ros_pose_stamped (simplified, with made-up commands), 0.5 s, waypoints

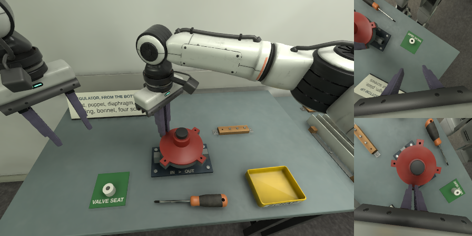R 469 41 109, 0 0 -100, -76 65 0, 8. L 403 267 177, 0 0 -100, -70 71 0, 64. Base. Head 0 46. Camera 151 0 488, 70 0 -72, 0 -100 0
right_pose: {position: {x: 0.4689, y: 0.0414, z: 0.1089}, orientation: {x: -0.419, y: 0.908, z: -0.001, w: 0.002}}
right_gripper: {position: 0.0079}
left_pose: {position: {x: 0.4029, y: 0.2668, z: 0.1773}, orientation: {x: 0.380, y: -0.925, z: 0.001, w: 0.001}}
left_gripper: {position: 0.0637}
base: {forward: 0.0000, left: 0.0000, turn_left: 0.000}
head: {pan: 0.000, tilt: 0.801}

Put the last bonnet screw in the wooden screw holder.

right_pose: {position: {x: 0.4812, y: 0.0052, z: 0.1493}, orientation: {x: -0.420, y: 0.908, z: 0.000, w: -0.001}}
right_gripper: {position: 0.0000}
base: {forward: -0.0001, left: 0.0000, turn_left: 0.000}
head: {pan: -0.003, tilt: 0.800}
